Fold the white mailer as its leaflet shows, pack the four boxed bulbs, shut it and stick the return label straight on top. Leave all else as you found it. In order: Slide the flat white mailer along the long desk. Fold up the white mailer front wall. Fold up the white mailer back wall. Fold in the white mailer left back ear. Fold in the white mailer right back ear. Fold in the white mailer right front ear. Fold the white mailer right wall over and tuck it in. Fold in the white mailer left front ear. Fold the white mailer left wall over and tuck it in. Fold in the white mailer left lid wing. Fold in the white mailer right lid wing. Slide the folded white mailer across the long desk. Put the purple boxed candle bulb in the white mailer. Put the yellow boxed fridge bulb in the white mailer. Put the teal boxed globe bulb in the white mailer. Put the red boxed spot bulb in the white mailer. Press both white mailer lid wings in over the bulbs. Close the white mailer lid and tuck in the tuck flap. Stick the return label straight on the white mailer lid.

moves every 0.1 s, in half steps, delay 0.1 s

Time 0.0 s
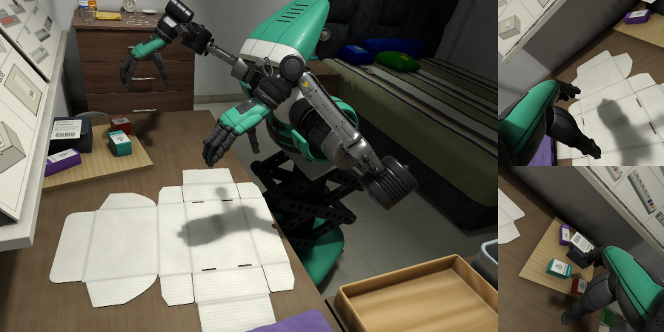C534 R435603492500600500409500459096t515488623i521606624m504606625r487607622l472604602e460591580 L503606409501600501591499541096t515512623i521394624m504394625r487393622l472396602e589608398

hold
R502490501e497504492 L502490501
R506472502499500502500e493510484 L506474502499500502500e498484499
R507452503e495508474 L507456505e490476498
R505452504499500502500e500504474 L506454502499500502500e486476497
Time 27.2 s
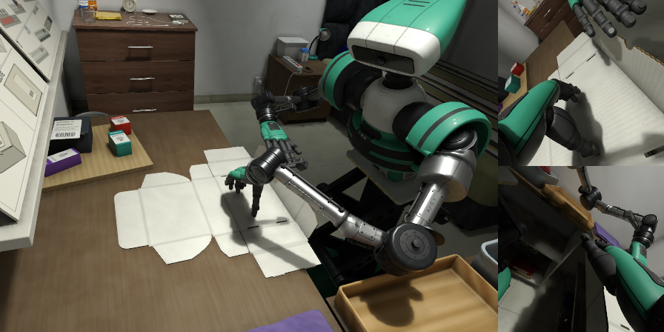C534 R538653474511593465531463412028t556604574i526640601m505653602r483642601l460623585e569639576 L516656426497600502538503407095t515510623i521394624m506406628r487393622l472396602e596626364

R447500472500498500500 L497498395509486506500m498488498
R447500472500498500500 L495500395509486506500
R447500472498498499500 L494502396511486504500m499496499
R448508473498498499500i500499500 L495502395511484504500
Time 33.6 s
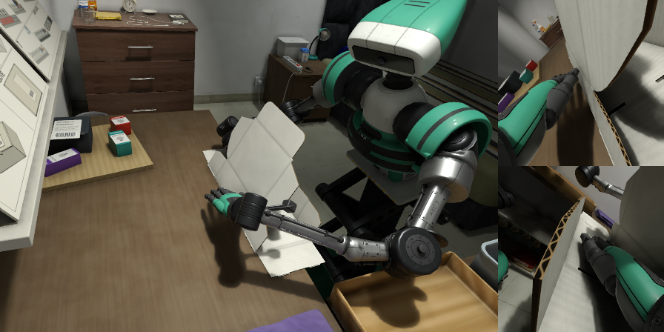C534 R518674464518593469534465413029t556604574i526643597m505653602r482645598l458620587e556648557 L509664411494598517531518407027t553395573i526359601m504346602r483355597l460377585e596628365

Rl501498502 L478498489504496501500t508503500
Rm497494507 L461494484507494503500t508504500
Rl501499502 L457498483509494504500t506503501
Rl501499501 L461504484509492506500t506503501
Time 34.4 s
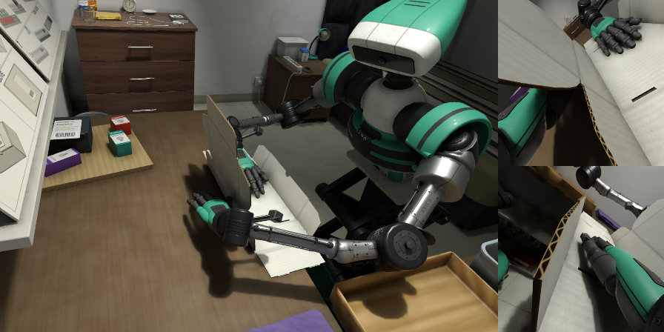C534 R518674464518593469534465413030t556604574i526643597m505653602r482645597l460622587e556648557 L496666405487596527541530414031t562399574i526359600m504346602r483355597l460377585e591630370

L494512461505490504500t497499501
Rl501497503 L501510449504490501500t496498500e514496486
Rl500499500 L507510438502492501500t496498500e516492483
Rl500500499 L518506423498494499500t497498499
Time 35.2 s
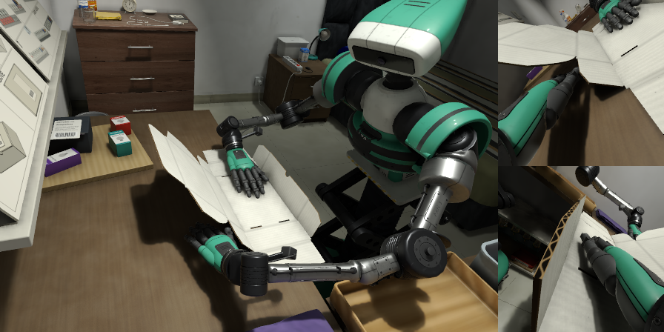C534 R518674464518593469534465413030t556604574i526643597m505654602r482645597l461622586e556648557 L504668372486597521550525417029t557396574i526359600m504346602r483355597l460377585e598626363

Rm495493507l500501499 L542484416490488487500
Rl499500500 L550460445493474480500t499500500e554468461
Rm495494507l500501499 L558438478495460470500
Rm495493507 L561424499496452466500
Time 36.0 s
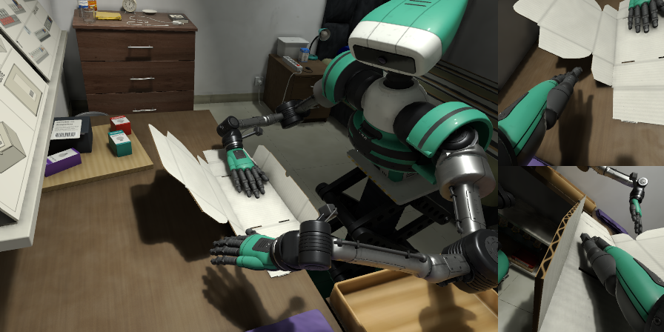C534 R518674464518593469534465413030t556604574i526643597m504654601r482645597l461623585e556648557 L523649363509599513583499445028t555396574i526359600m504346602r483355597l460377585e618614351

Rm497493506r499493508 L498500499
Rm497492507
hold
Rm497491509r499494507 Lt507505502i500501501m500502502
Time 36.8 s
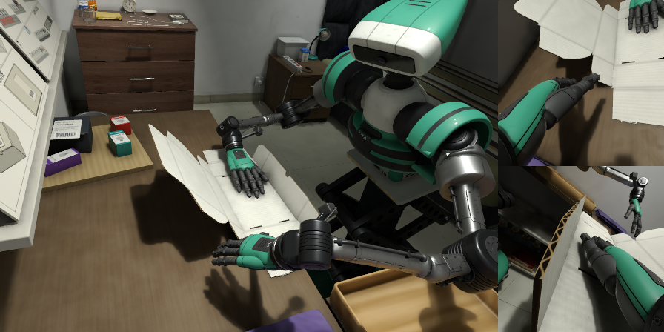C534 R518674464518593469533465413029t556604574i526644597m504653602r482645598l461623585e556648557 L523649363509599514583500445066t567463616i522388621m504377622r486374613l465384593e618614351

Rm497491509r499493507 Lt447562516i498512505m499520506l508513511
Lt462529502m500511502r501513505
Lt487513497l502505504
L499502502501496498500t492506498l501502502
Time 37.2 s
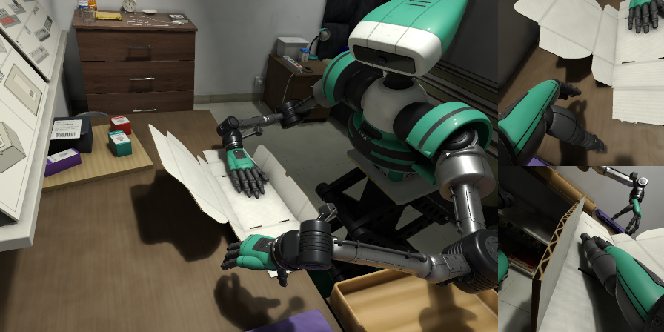C534 R518674464518593469533465413030t556604574i526644597m504653602r482645597l461623585e556648557 L523649363509599514584500445096t518509624i520398625m504393625r487392621l471394601e618614351

L507506520507478492500
Rm497491510 L516512541514456486500i501496499
Rr498493507 L522516554517446483500
Rm497492509 L519518559517448483500
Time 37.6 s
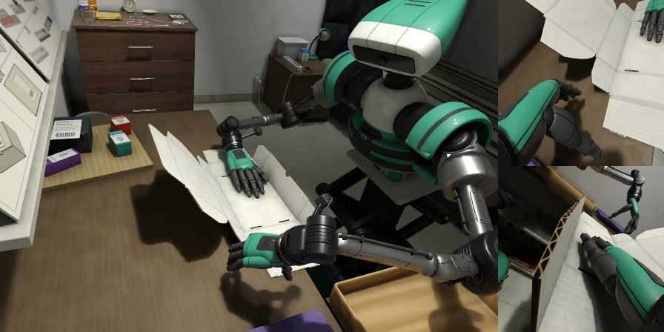C534 R518674464518593469533465413030t556604574i526644597m504654602r482645597l461623585e556648557 L527651373513596527596494474096t515512623i521395625m504393625r487393621l472397603e625613349

L507524563511464489500
L496526565506484496500
Rm498493508 L505516562503496497500
Rm498493507 L526502560501500498500
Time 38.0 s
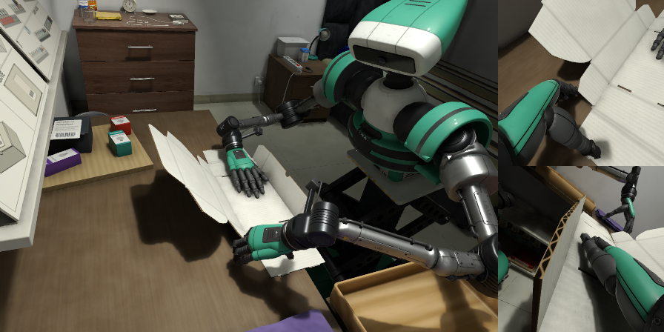C534 R518674464518593469533465413030t556604574i526644597m504654602r482645597l461623585e556648557 L528655385513594532599492485096t515512623i521394624m504393625r487393621l472397603e628614349

L542490551e531476493
Rm497492508 L547482549497498501500
L537484553494494500500
L522490565489488500500
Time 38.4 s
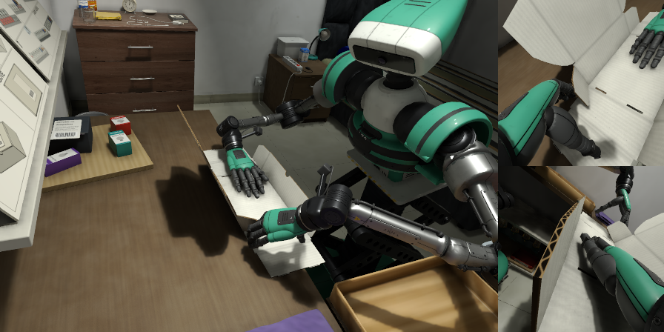C534 R518674464518593469533464413029t556604574i526644597m504653603r482644598l461623585e556648557 L537652398511595529599491489096t515512623i521394624m504393625r487393621l472397603e634610348

Rr499494506 L504494571486482503500
Rm498493506 L489498571484478507500
Rm498493506 L474502565484474509500
Rm498493505r499495506 L466506558485474511500
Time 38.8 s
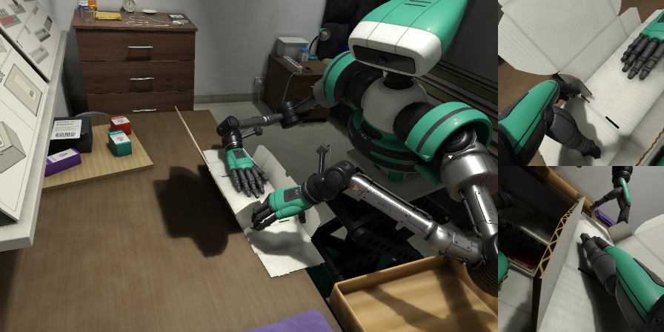C534 R518674464518593469533464413029t556604574i526644597m504653603r482644598l461623585e556648557 L535652412502598519600496508096t515512623i521395624m504393625r487393621l472397603e625615350

Rm498495504 L461514545485480511500
Rm497495503r499495506 L459522533486488507500
L464522525487504506500i501499500
Rm498495504r499493507 L475518520488522504500
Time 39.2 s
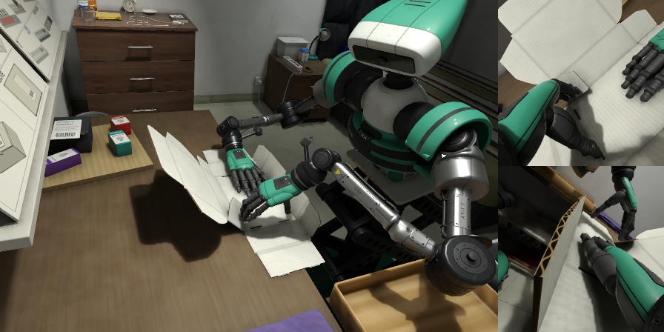C534 R518674464518593469533465412030t556604574i526644597m504654600r483646597l461623585e556648557 L528655418496599510599503513096t515512623i521395624m504393625r487393621l472397603e612623356

Ri501500500m498496503r499492508 L497506512490542498500
Rm498497503 L518496503493556495500
Rm498494507r498493506 L523488496495562496500i499500500e529464477
Rm498498502r498493507 L519486495497564497500
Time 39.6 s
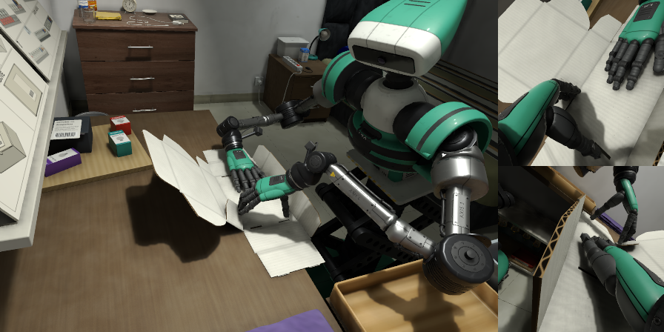C534 R518674464518594470533465412030t556604574i527644597m504654600r483646596l461623585e556648557 L530655419501600504595501470096t515512623i521394624m504394625r487393621l472397603e614619353

Rm499494508 L511488489497564497500
Rm499497504r498492508 L503492486498562499500
R499510502m499496505 L496492483497562501500
Rm499494507 L494492483497562503500
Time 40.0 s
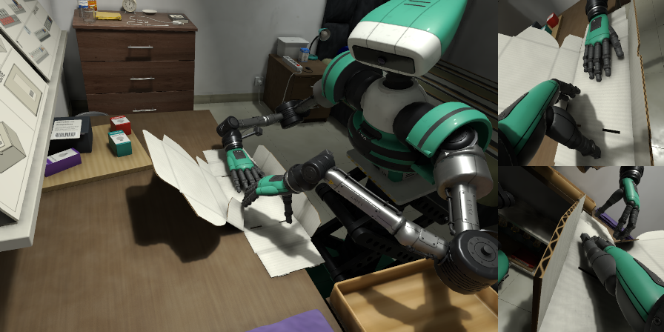C534 R518674464518594470533465412030t556604574i527644596m504654600r482645596l461623585e556648557 L531653417502600501575499434096t515512623i521394624m504394625r487393621l472397603e615616352

Rr498492509 L494492483497564503500
Rr498491509 L494494483497560501500
Rm499492509 L496496490500540500500
hold
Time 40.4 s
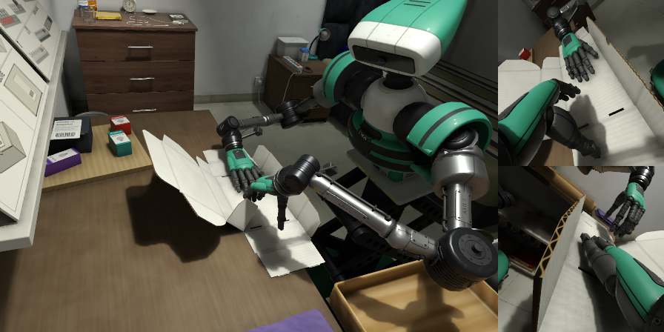C534 R518674464518593469533465412030t556604574i527644597m504654601r483645597l461623585e556648557 L530651414500600500543500410096t515512623i521394624m504394625r487393621l472397603e610617353

hold
Rr498491509
L498502499
Rm500493508r498491509
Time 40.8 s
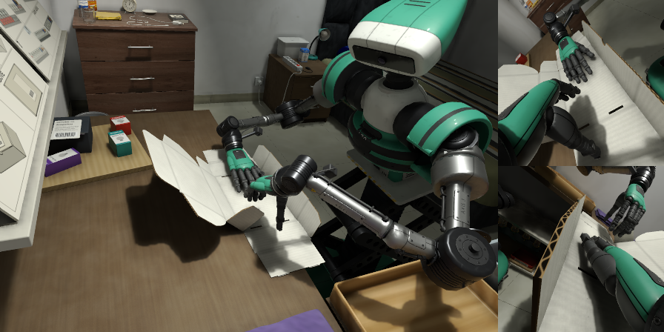C534 R518674464518593469533465412030t556604574i527644597m504654602r482645597l461623585e556648557 L530651414500600500542500409096t515512623i521394624m504394625r487393621l472397603e610617353

L498502499
L496502499
Rm500492508
hold
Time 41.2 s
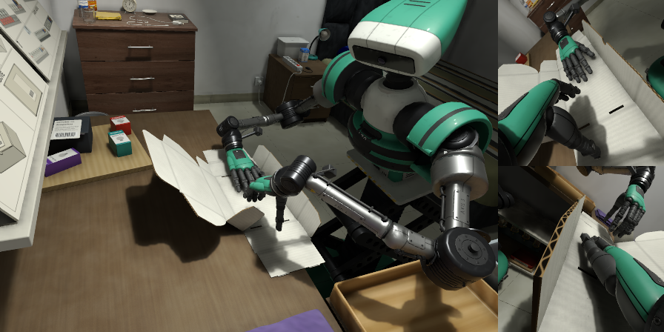C534 R518674464518593469533465413030t556604574i527644597m504653602r483645598l461623585e556648557 L530652413500600500542500409096t515512623i521394624m504394625r487393621l472397603e610617354

hold
Rm500493507r498492509 L478496485500506478500
L455490471500512457500
L445486470502514447500
Rr498493508 L451488472502514451500
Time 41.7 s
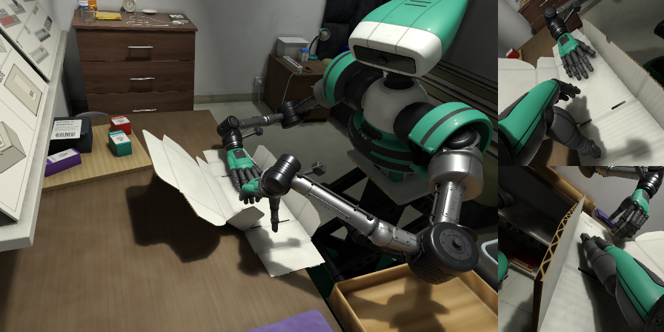C534 R518674464518593469533465412030t556604574i527644597m504653602r483645598l461623585e556648557 L525650410521598500536492407096t515512623i521394624m504393625r487393621l472397603e594616361

L471490482501508470500
Rr497492509
Rr497492508
Rr497491509
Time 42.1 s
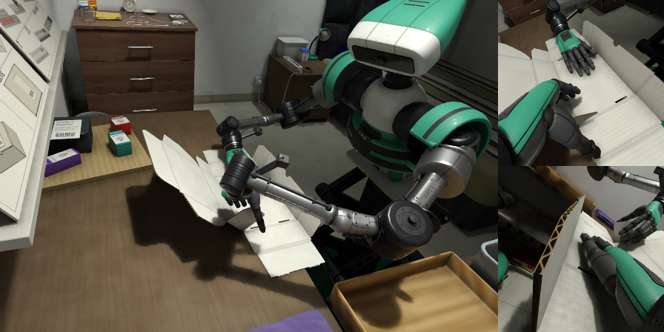C534 R518674464518593469533465413030t556604574i527644597m504653602r483645598l461623585e556648557 L521649407538592500530487405096t515512623i521394624m504393625r487393621l472397603e586614366

Rr497493507 Lt502490501i500501500
Lt504481502i501504501
Rm499494506 Lt505467503i501515504
Rr497493505 Lt503471501i503515503
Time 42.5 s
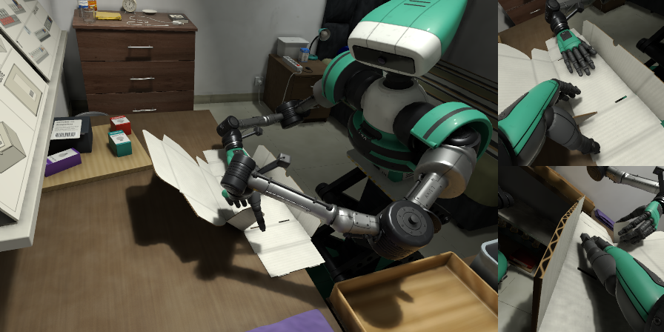C534 R518674464518593469533464413029t556604574i527644597m504653603r483644599l461623585e556648557 L521649407538592499530487405088t517498625i521397625m504393625r487393621l472397603e586614366

Lt502475500i503515503
Rm500494505r497494505 Lt502477497i502516501
Rm500494506r498493505 Lt502482498i501515500
Rr498494505 Li499515500
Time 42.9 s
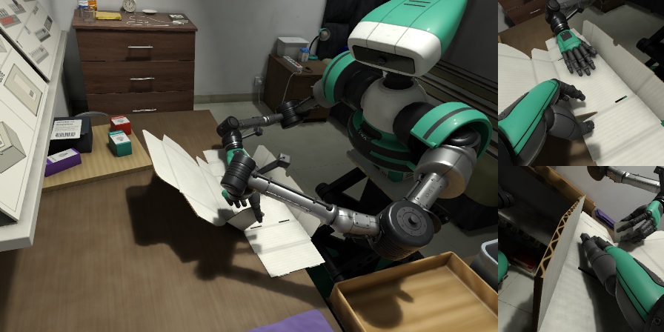C534 R518674464518593469533465412030t556604574i527644597m504654601r482645596l461623585e556648557 L521649407538593499530487405040t521462624i524421629m504393625r487393621l472397603e586614366

Rm500493508 Li499515498
Rr497496504 Li498515497
Li498515497
Li498514496
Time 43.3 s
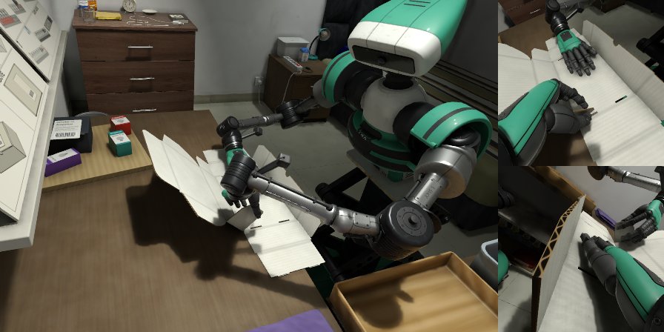C534 R518674464518593470533465412030t556604574i527644597m504654601r482645596l461623585e556648557 L520649407538593499530487405027t522458624i523438626m504393625r487393621l472397603e586613366

Rr498496505 Li498514495
Lt499500499i499514494
Rm500492509r499495506 Lt497502499i499513494
Rr499494507 Lt496501499i499513494
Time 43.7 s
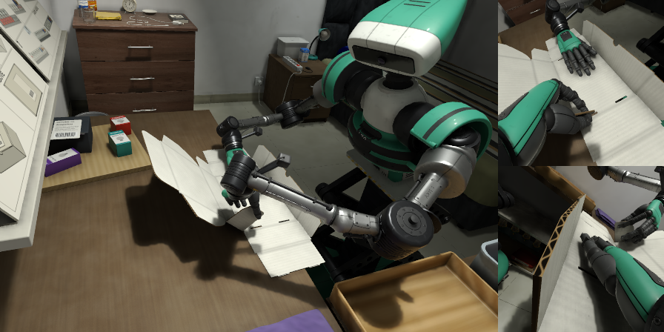C534 R518674464518593470533465412030t556604574i527644596m504654601r482646596l461623585e556648557 L520649407538593499530487405026t521463625i522448623m504393625r487393621l472397603e586614366

Rm500491509r499493508 L500500500t496496498i498513493
Rm499491509r499493508 Lt497488496i498513493
Rm499491509r499491509 Lt498481494i498511493
Rr499492509
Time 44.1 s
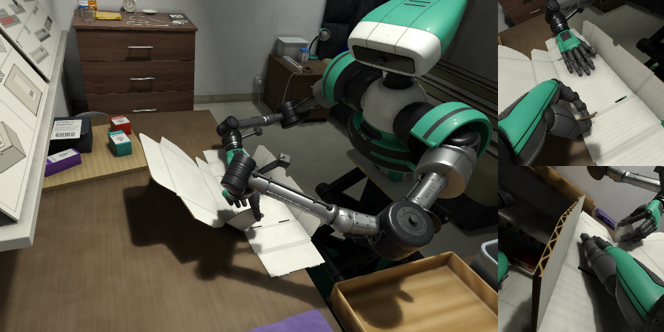C534 R518674464518593469533465412030t556604574i527644597m505654602r482645597l461623585e556648557 L521649407538593499530487405027t517467625i520455620m504393625r487393621l472397603e586613366

hold
hold
Li500512493
Rr499493507 L505504504499500504500
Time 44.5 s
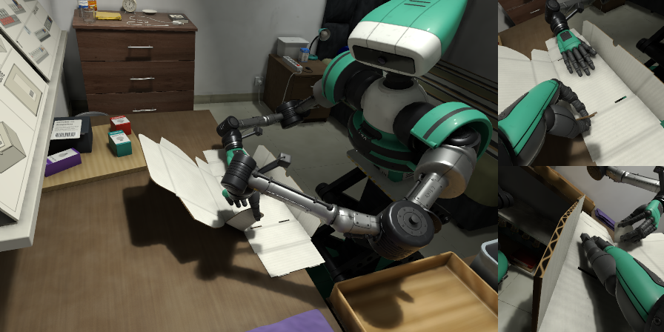C534 R518674464518593469533465412030t556604574i527644597m505653602r482645598l461623585e556648557 L521648407538592499530487405027t516465625i520454621m504393625r487393621l472397603e586613366

L517512511494502515500
Rm499492509 L526520515491502522500e545506468
Rr499492508 L526524517490500524500
L522528515492500525500
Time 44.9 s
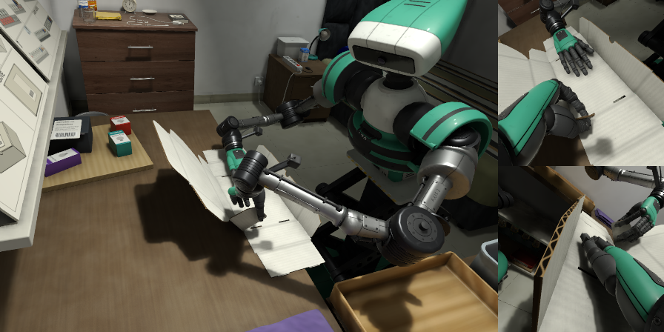C534 R518674464518593469533465412030t556604574i527644597m504654602r482645597l461623585e556648557 L524651409527596494531486406027t516465625i520454621m504393625r487393621l472397603e594615360

Rm499493508 L520530514492500525500
Rm499493507 L517532511494498526500
L514530508497496525500
L512528503499496523500
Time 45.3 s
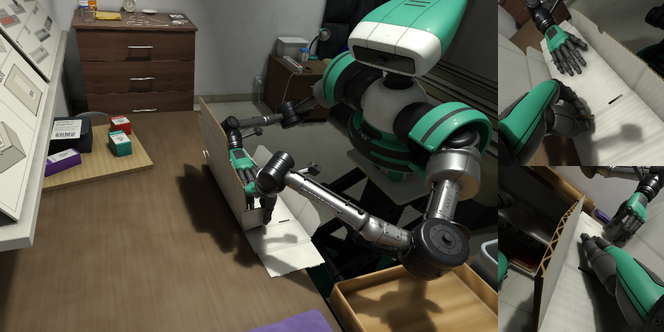C534 R518674464518593469533464412030t556604574i527644597m504653602r482645598l461623585e556648557 L528657412506599488536487407027t515466625i520454621m504393625r487393621l472397603e604617356

Rr500493507 L509526499501494524500
R499500504m499492508 L507522499501496518500
R496476505 L503518499501498507500
R487454510508502501500 L502514501493498497500
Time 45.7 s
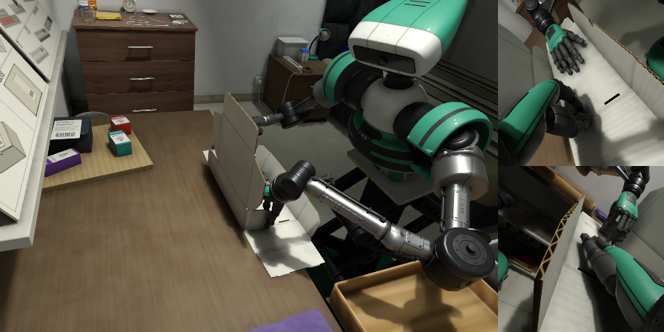C534 R518672465518594471533466412028t556604574i527644597m504649607r482641602l461623585e555647557 L529659412492599489540493409027t514466625i520454620m505394625r487393621l472397603e611618353

R479438520507506503500m500496504r500498502 L500506504479498487500
R473430530506510507500m501505495r500505495 L500504504477498487500t502482494
R465430540505512509500m501507493r500506494 L501508503t503482494m499501501
R461432545504514510500m501507493r500505494
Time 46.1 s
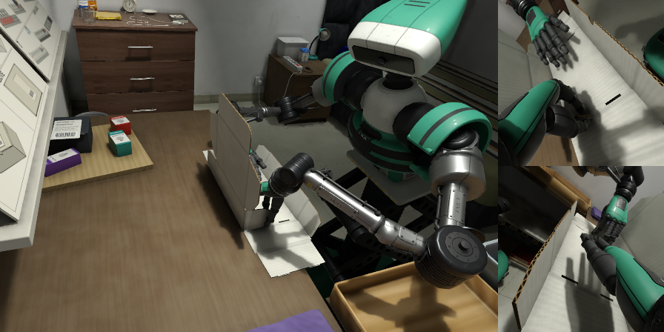C534 R512658471512596473528471408028t556604574i527644597m504650606r482642600l461623585e552642562 L529658412497598479540482410027t514466625i520454620m506393624r487393621l472397603e606617355

R460432546504516510500
R471448536503512508500
R486476518
hold
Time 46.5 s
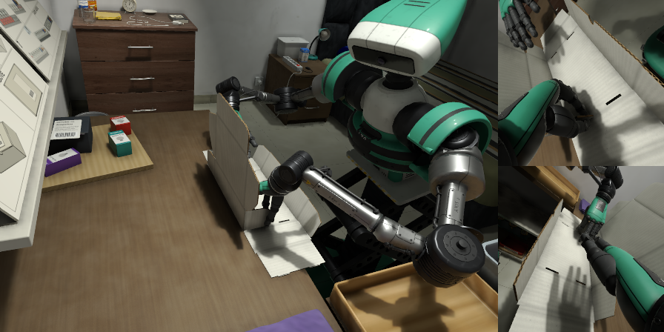C534 R506647478504597475522474406030t556604574i527644597m505654602r482644597l461623585e551636567 L529658413497598479540482410027t514466625i520454620m505393624r487393621l472397603e606617355

R498500499
hold
Rt503498501i499498502m500499500
Rt518481512i498490511m500494506r501498503l500499501
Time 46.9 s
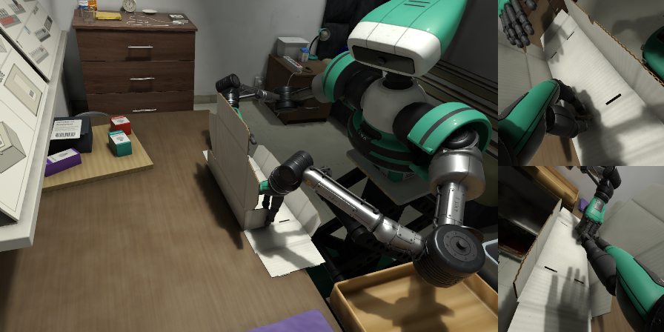C534 R506647479504597475522474406030t556604574i527644597m505654602r482644597l461623585e551636566 L529658413497598479540482410027t514466625i520454620m505393624r487393621l472397603e606617355

Rt521453530i496477520m499481514r502491510l501497504
Rt500425544i495469523m499469519r504481516l504494507
Rt457410540i496477515m499467516r504468520l508488512
Rt441429522i498483508m500476509l509487512
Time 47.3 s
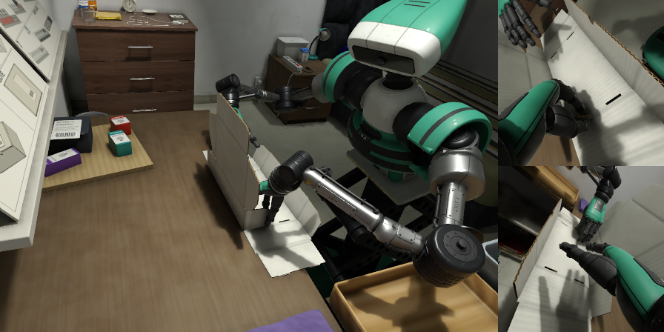C534 R506647479504597475522474406072t563531619i522614621m504623622r486625614l465617592e551636566 L529658413497598479540482410027t514466625i520454620m505393624r487393621l472397603e606617355

Rt458459505m500484503r502483507l507490509
Rt483481497r501493502l503496504
Rt491492497l502496503
hold
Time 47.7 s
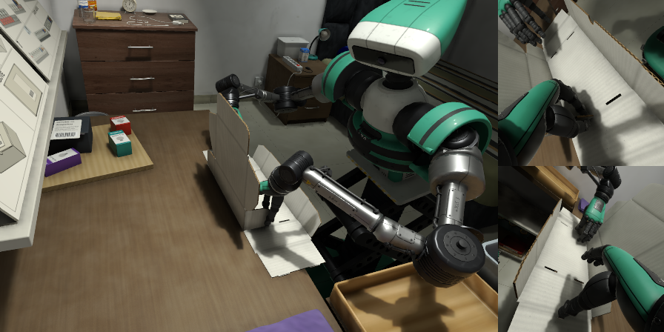C534 R506647479504597475522474406096t521490624i521606624m504607625r487608621l471607600e551636566 L529658413497598479540482410027t514466625i520454620m505393624r487393621l472397603e606617355

hold
R498500506500504500500t498502501i500499501m500498501r500498501
R486494542498518495500t500512502i500489502m500493501r500492501l500496502
R471486579496532490500t500517501i500483501m500488500r500487500l500491505
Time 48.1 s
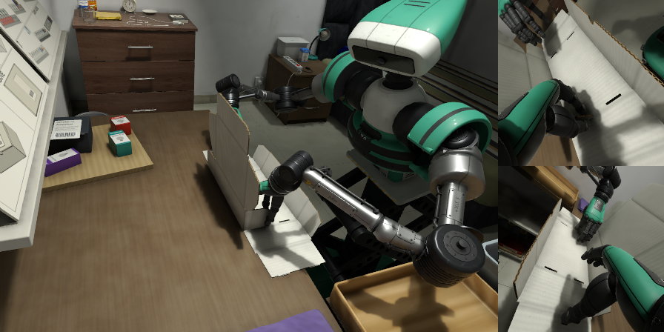C534 R504646482504596474516473405096t515491624i521603625m504604626r487604622l472603603e553636569 L529658412497598480540483410027t514466625i520454620m505393624r487393621l472397603e606617355

R465484598494540487500t500514501m500489500r500489500
R467486592496540490500t500511500i500490500m500489500r500489500l500494503
R480490556499524493500t500506500i500495500m500488500r500488500l500492503e531484530
R493496519t500505500i500495500m500490500r500495500l500490502e508490512
